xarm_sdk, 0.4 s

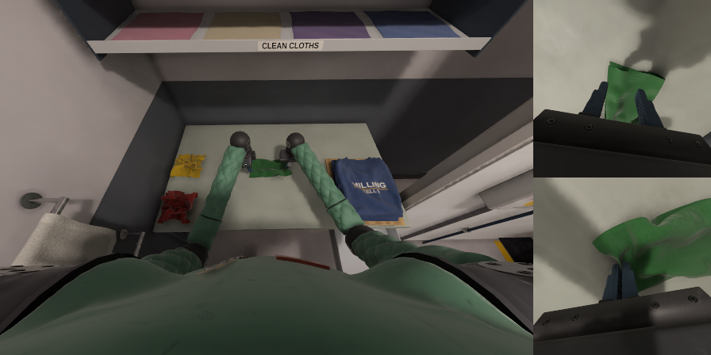R 729 -120 819, 4 9 -100, -1 100 9, 4. L 684 84 882, 8 -14 -99, 100 1 7, 45. Base. Head 0 58. Camera 131 -1 1663, 52 0 -85, 0 -100 0
right.set_servo_cartesian([729.2, -119.9, 819.5, 174.7, 2.1, -179.6])
right.set_gripper_position(28)
left.set_servo_cartesian([683.6, 84.2, 882.4, 175.7, 8.0, 90.2])
left.set_gripper_position(351)
base.move(0.0, 0.0, 0.0)
head.move(-0.1, 58.0)

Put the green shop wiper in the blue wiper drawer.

right.set_servo_cartesian([725.0, -115.6, 871.5, 175.6, 2.8, -179.6])
right.set_gripper_position(0)
left.set_servo_cartesian([683.1, 84.3, 882.7, 175.7, 8.0, 90.2])
base.move(-0.1, -0.1, 0.0)
head.move(-0.2, 57.9)
